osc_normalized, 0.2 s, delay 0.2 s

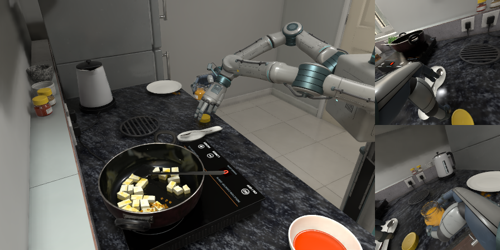R 648 -294 87, 28 82 -49, 95 -31 2, 47, tips 15 14 122, 24 76 123, 6 77 123, -8 29 64, -17 31 56. L 650 -105 76, 31 -16 -94, -49 -87 -1, 72, tips 15 -4 122, 24 -91 123, 6 -91 123, -9 -32 78, -18 -32 71. Camera 720 883 592, 0 -86 -50, -100 2 -3

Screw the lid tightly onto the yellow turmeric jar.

[0.000, 0.000, 0.000, 0.000, 0.000, 0.000, 0.30, 0.000, 0.000, 0.000, 0.000, 0.000, 0.000, 0.000, 0.000, 0.000, 0.000, 0.000, 0.000, 0.000, 0.000, 0.000, -0.012, -0.070, -0.012, 0.077, 0.059, -0.210, -0.54, 0.000, 0.000, 0.000, 0.000, 0.000, 0.000, 0.000, 0.000, 0.000, 0.000, 0.000, 0.000, 0.000, 0.000, 0.000]
